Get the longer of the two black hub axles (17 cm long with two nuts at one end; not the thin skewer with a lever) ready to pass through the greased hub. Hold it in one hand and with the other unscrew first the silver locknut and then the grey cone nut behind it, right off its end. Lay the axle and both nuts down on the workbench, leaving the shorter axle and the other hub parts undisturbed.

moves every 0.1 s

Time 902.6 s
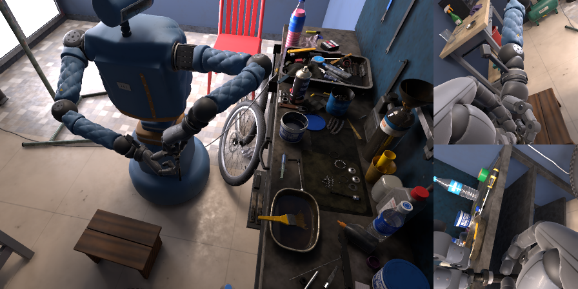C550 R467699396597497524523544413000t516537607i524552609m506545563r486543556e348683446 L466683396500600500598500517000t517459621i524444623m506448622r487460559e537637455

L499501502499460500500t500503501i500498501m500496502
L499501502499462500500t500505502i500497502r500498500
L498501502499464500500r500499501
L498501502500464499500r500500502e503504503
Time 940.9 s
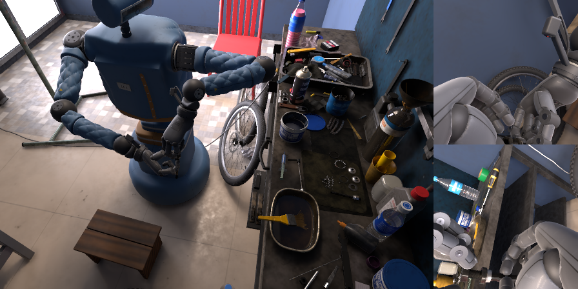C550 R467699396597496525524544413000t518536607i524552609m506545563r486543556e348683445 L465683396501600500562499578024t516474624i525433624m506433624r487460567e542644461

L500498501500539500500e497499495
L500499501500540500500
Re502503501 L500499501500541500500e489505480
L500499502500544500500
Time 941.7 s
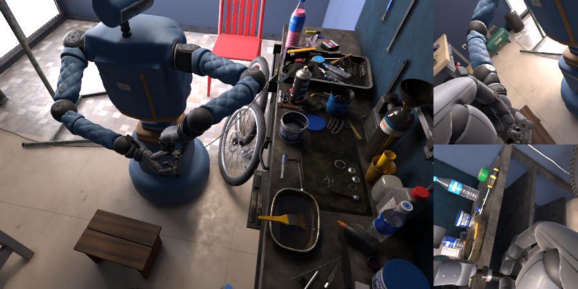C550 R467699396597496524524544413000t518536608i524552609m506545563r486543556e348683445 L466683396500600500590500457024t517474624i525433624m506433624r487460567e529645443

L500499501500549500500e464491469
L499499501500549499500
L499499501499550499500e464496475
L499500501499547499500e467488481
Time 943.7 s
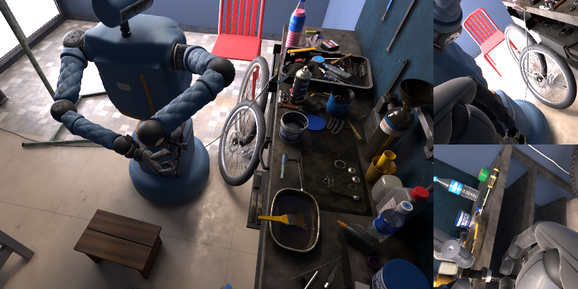C550 R467699396597496525524544413000t518536608i524552609m506545563r486543556e348683445 L466684396501600499492499400008t516464622i525439625m506442623r487460565e503626430

L500499502500446500500i499508497m500504498r500500497
L500497503500446500500t503485495i499511497m500504499r500500497e534518512
L500497503500446500500t503484495i499512496m500504499r500500497e541525517
L500498503500446501500t504485495r500500497
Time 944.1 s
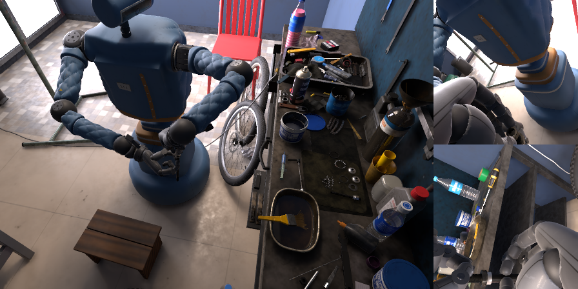C550 R467699396597496525524544413000t517536607i524552609m506545563r486543556e348683445 L466684396501600500569499427003t515462622i525438625m506447621r487460561e518632437

L499498503499446500500t504486496r500500497
L498498503499446500500t505489497i499510497m500499501
L498498502499446500500t505491498i499509498m500498502r500499497
L499498502500451501500t505493498i499507498m500497502
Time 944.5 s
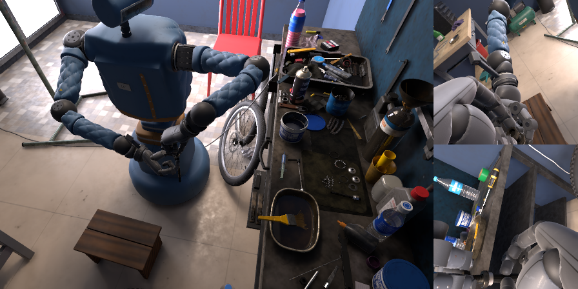C550 R467699396597496525524544413000t516536607i524552609m506545563r486543556e348683445 L466683396501600500600499501005t515464623i525438625m506446622r487460558e534637451

L499498503499456501500t504495498m500497501
L498498502499460500500t503498499i500505498m500496501r500498499
L498498502499462500500t503498499i500504499r500499501
L498498502500463499500t503496499
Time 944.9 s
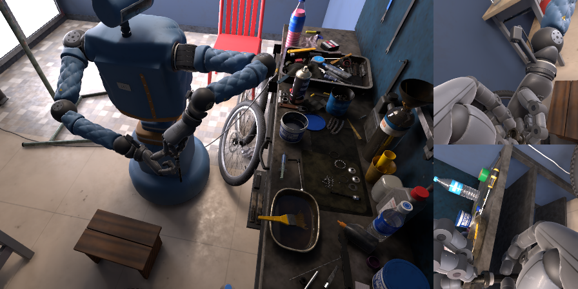C550 R466699396597496525524544413000t516537607i524552609m506545563r486543556e348683445 L465683396500600500581500558009t517467623i525440625m506442623r487458557e541641461

L498498502500464499500t503491498i500505499m500501500
L498499502499464499500t502489497i499506498m500502499e500502498
L498499502499463499500t502489497r500499499
L499499501499461499500i499507498e490494485
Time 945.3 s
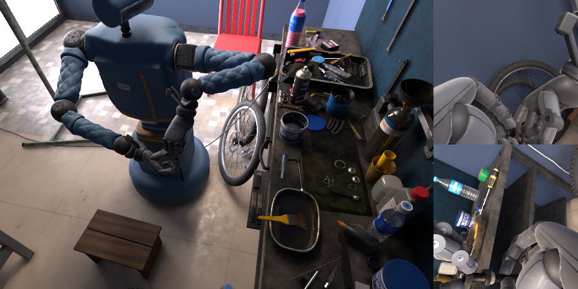C550 R466699396597496524524544413000t516537607i524552609m506545563r486543556e348683445 L465683397500600501538499593007t516465623i525439625m506444622r487458558e541641461

L498498500499459499500t503492498
L498498500499457499500r500500499
L498498500500453499500t503493498m500500501
L498498500500452499500t503494498i499506498
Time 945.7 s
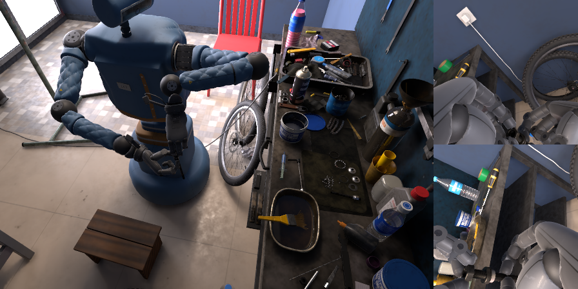C550 R466699396597496524524544413000t516537607i524552609m506545563r486543556e348683445 L465683396499600501479499598007t516465623i525439625m506444622r486457557e533634451

L499497501499468498500m500499501
L499496501t502495499i499505498
L500495501r500500501
L499494501i499506498
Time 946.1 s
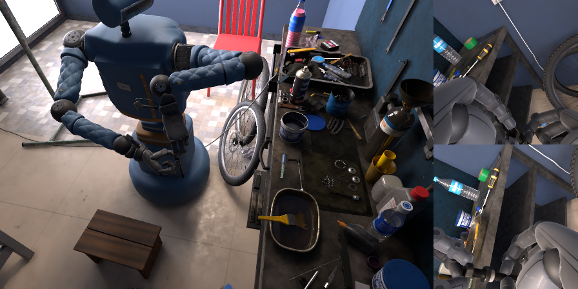C550 R467699396597496525524544413000t517536607i524552609m506545563r486543556e348683445 L465682396500600500453500588007t517465623i525439625m506443623r486457557e527630446

hold
hold
Lt499500500i500499501r500501501
Lm500499500r500501502
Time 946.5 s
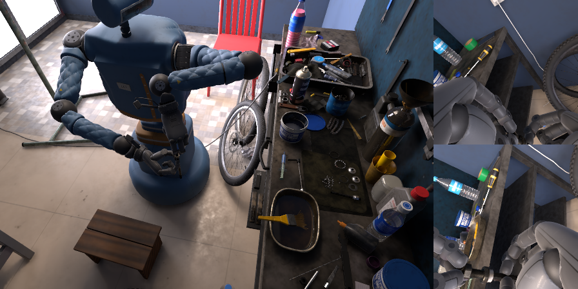C550 R466699396597496525524544413000t517536607i524552609m506545563r486543556e348683445 L465682396501600500453500588001t518461622i524444623m506443624r487458558e527629446

Lr500501502
Lt500503500i500497500m500498500r500501503
Lt500508501i501493501m500495501r500501505
L500499502500500501500t500511501i501491501m500492501r500501506
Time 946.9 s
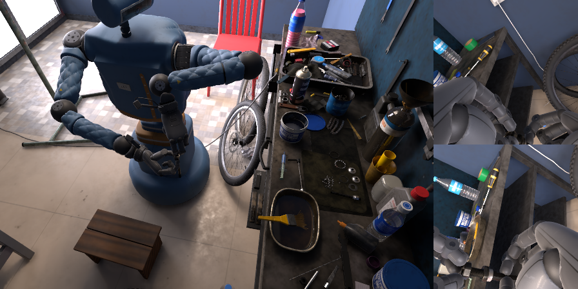C550 R467699396597496524524544413000t518536607i524552609m506545563r486543556e348683445 L465682396501600500453500588010t517466623i525440624m506438624r487459562e527629446

L500499502500502501500t500510501i501491501r500501505
L499499501500519500500m500494500r500500503e513507511
L499499501500539500500i500498500
L500499502500547500500r500500501
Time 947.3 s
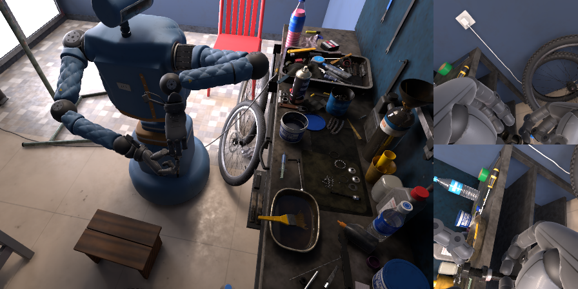C550 R467699396597496525524544413000t518536608i524552609m506545563r486543556e348683445 L465682396500600501490499600025t517473624i525433625m506432625r487460566e533634452

L501499502499546500500
L500499501499543500500m500501500
L500499502500541500500e510512514
L500498502500539500500m500502500
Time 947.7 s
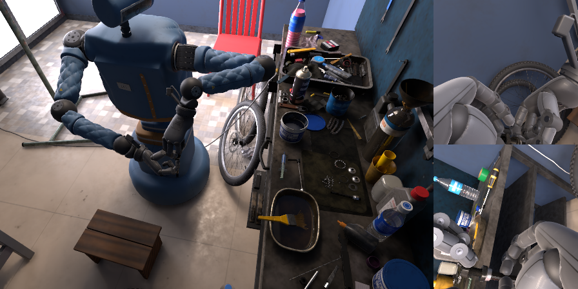C550 R467699396597496525524544413000t518536608i524552609m506545563r486543556e348683445 L465682396500600500553500585025t517474624i525433625m506432625r487460567e541642461

L500498501499539500500m500501500
L500500501500539500500
L500499501500539500500
L500499501500541500500e491504481
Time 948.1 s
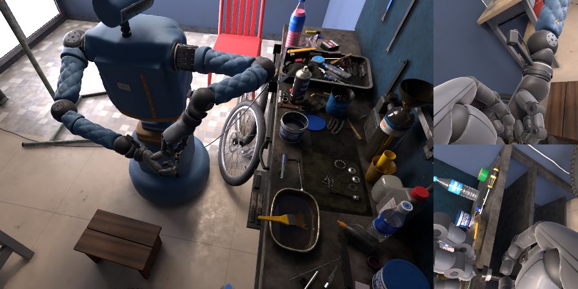C550 R467699396597496524524544413000t518536608i524552609m506545563r486543556e348683445 L465682396500600500591500541024t517474624i525433625m506433625r487460567e541644460

Rt504515495e500501500 L500499501499545500500e485509474
L500500501500548500500
L500500501500552500500
L499499501499554500500
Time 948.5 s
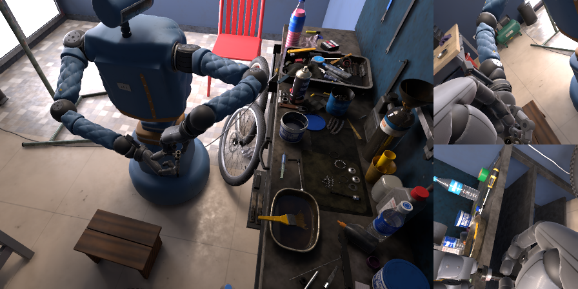C550 R467699396597496524524544413000t518536608i524552609m506545563r486543556e348683445 L466683396500600500597500477024t517474624i525433625m506433625r487460567e533646447

L499500501499554499500e463495463
L499500501499554499500e460492465
L499499501500555499500
L499500501500551499500t499499500e463495475
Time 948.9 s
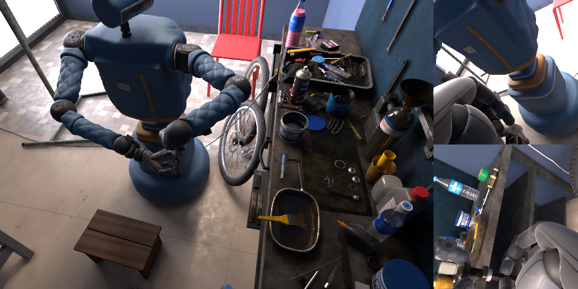C550 R467699396597496524524544413000t518536608i524552609m506545563r486543556e348683445 L466683396499600500549501413025t517474624i525433625m506433625r487460567e518645433

L499500501499544499500e469481484
L500498501499539499500e472466492
L500498501499542499500e469460497
L499499501499548499500e470464498
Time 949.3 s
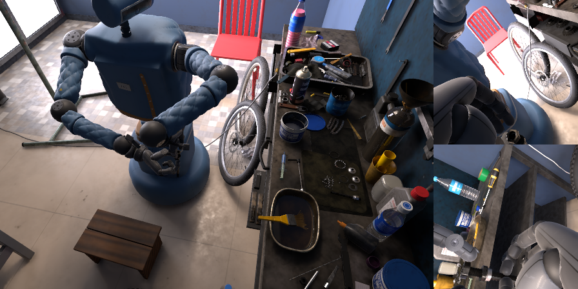C550 R467699396597496525524544413000t518536608i524552609m506545563r486543556e348683445 L465684396500600500476500403024t516473624i525433625m506433625r487460567e506632429

L499499501499540499500e478478498
L499498501500520500500
hold
hold
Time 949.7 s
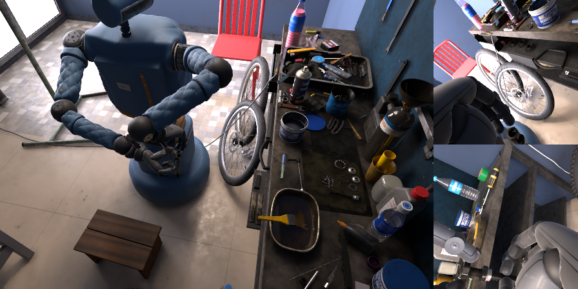C550 R467699396597496525524544413000t518536608i524552609m506545563r486543556e348683445 L466684396500600500450500413024t516473624i525433625m506433625r487460567e501626429

hold
Lt500495500i499506500m500505500
L499498501
Lt500495500i499506500m500505500
L500498501499496500500t500495500i500505500m500505500
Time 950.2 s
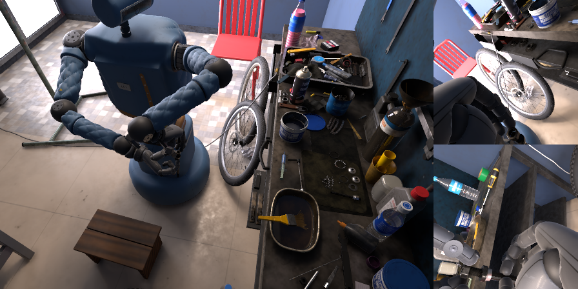C550 R467699396597496525524544413000t518536608i524552609m506545563r486543556e348683445 L465684395500600500450500413016t516469624i525438625m506437625r487460567e501626429

L500498502499477500500t501494498i500504499m500503499r500500499e502500501
L500498502500456500500t502486495i499508497m500506497r500500497
L500499502500447500500t502484494i499509496m500506496e517507505
L500499502500446500500t502487496m500504498r500500497
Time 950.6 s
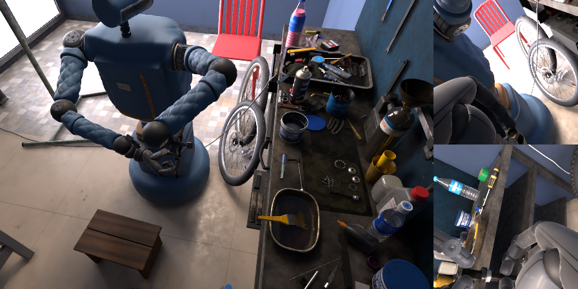C550 R467699396597496525524544413000t518536608i524552609m506545563r486543556e348683445 L466684396500600499493499400008t516465623i525439625m506442623r487460565e506627431

L500497502500446500500t503488496i499510497m500502499r500500497e535519513
L500497503500446501500t504487496i499511497m500502500r500500497
L500498503500446501500t504486496r500500497e541518525
L499497503500446500500i499512496r500500497
